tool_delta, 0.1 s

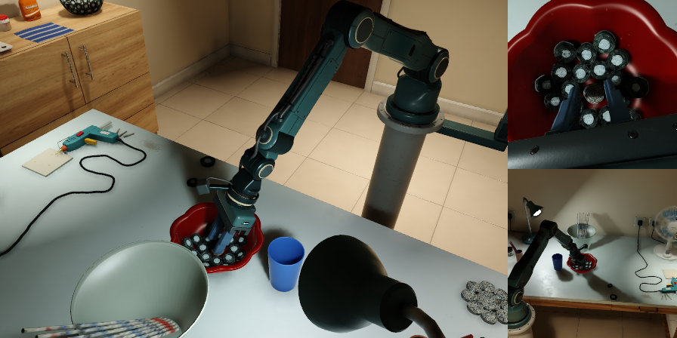R -73 686 592, -40 90 -16, -38 0 93, 32. Camera 1472, 1 63 78, 100 -1 0

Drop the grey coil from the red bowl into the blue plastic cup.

R497500505
